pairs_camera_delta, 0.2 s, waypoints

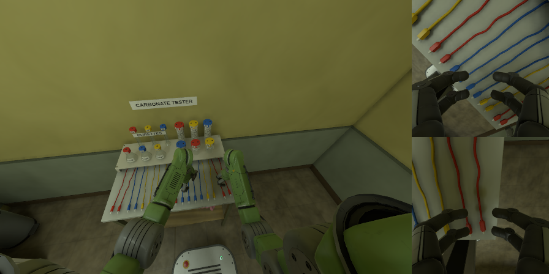R 130 272 824, 0 69 72, 99 -11 10, 38, tips 18 -27 131, 18 27 130, -18 27 130, -18 -27 131. L -103 263 783, -1 69 73, 48 -63 61, 38, tips 18 27 131, 18 -27 131, -18 -27 131, -18 27 131. Base. Camera 831, 0 -69 -73

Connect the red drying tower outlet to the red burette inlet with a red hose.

R: position x=+0 y=+3 z=+2 rotation rx=+0.0 ry=-2.4 rz=-2.5 grip=+1 thumb thumb_x=+0 thumb_y=+0 thumb_z=+0 index index_x=+0 index_y=+1 index_z=+0 middle middle_x=+0 middle_y=+1 middle_z=+0 ring ring_x=+0 ring_y=+0 ring_z=+0 | L: position x=+35 y=+6 z=+9 rotation rx=-0.1 ry=+19.2 rz=+19.4 thumb thumb_x=+0 thumb_y=+0 thumb_z=-1 index index_x=+0 index_y=+0 index_z=+0 middle middle_x=+0 middle_y=+0 middle_z=+0 ring ring_x=+0 ring_y=+0 ring_z=+0 | base forward=+0 left=+0 turn_left=+0.0
